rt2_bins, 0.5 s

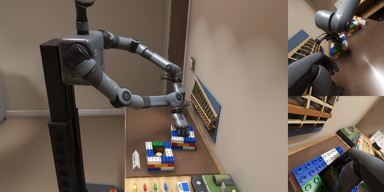R 611 -70 55, 1 0 -100, 35 -93 0, 23, tips 17 19 124, 26 73 125, 6 44 72, -13 41 63. L 584 199 138, 1 -1 -100, -34 94 -1, 42, tips 16 -18 124, 26 -76 124, 6 -76 125, -13 -40 67. Base. Camera 477 -1283 825, -7 91 -40, 100 8 2

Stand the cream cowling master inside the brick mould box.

0 127 126 175 128 128 140 151 127 117 128 129 139 128 128 128 128 128 128 129 128 128 128 128 128 128 144 128 128 128 128 128 128 128 128 128 128 128 128 128 128 128
